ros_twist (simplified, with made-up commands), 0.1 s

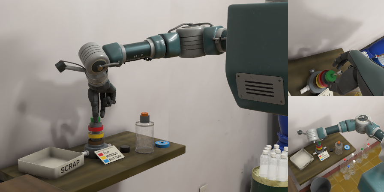R 594 83 127, 3 -2 -100, 65 -76 3, 42, tips 14 17 125, 24 74 125, 6 74 125, -10 41 66, -21 39 59. Base. Camera -336 798 412, 70 -69 -19, -70 -71 0

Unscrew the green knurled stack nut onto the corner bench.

twist: {linear: {x: -0.001, y: 0.020, z: 0.000}, angular: {x: -0.02, y: -0.02, z: -0.03}}
gripper: {position: 0.021}
thumb: {thumb_x: 0.007, thumb_y: 0.070, thumb_z: -0.020}
index: {index_x: 0.001, index_y: -0.031, index_z: -0.010}
middle: {middle_x: 0.000, middle_y: -0.029, middle_z: -0.012}
ring: {ring_x: 0.000, ring_y: 0.001, ring_z: -0.012}
little: {little_x: -0.001, little_y: -0.008, little_z: -0.017}
cmd_vel: {linear: {x: 0.001, y: -0.001}, angular: {z: 0.01}}
